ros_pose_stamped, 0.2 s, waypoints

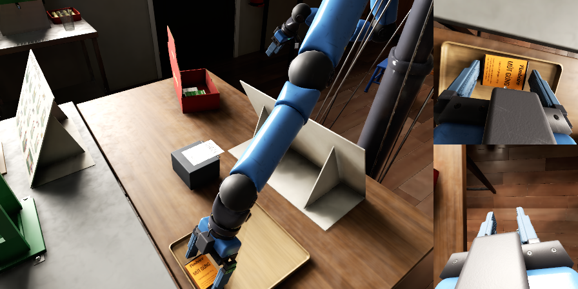R 398 -216 157, 49 -19 -85, -36 -93 0, 40. L 235 809 27, 19 35 -92, 87 -49 0, 94. Base. Camera 61 1108 676, 33 -70 -63, -90 -43 0
right_pose: {position: {x: 0.3981, y: -0.2161, z: 0.1570}, orientation: {x: 0.945, y: -0.176, z: 0.271, w: 0.049}}
right_gripper: {position: 0.0402}
left_pose: {position: {x: 0.2354, y: 0.8089, z: 0.0270}, orientation: {x: -0.844, y: -0.495, z: -0.177, w: 0.105}}
left_gripper: {position: 0.0940}
base: {forward: 0.0000, left: 0.0000, turn_left: 0.000}

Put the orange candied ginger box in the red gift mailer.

right_pose: {position: {x: 0.3978, y: -0.2162, z: 0.1570}, orientation: {x: 0.945, y: -0.176, z: 0.272, w: 0.053}}
right_gripper: {position: 0.0411}
left_pose: {position: {x: 0.2356, y: 0.8080, z: 0.0260}, orientation: {x: -0.844, y: -0.495, z: -0.177, w: 0.106}}
left_gripper: {position: 0.0740}
base: {forward: -0.0003, left: 0.0002, turn_left: 0.000}
